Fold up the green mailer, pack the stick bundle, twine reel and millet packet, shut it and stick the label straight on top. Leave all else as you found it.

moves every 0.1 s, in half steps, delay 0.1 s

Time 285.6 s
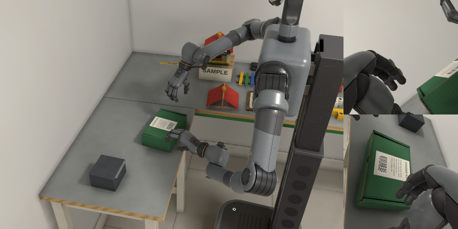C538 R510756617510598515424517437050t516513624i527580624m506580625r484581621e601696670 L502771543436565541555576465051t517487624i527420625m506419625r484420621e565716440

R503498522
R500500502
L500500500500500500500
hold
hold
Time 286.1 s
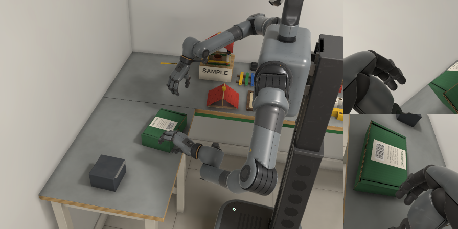C538 R511755625510598515424517437050t516513624i527580624m506580625r484581621e604692671 L497768538438567540556574463051t517487624i527420625m506419625r484420621e563710436

hold
hold
hold
hold
hold
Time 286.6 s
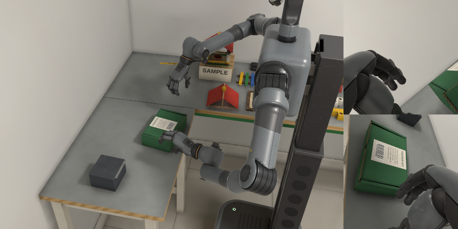C538 R511755625510598515424518437050t516513624i527580624m506580625r484581621e604692671 L497768537438567540556574463051t517487624i527420625m506419625r484420621e563710436

hold
hold
hold
hold
hold
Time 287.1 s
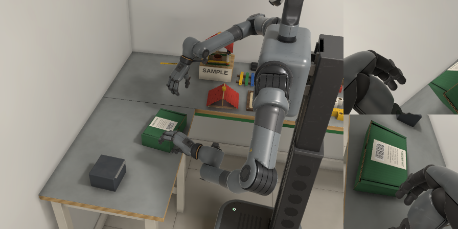C538 R511755625510598515424518437050t516513624i527580624m506580625r484581621e604692671 L497768537438567540556574463051t517487624i527420625m506419625r484420621e563710436

done
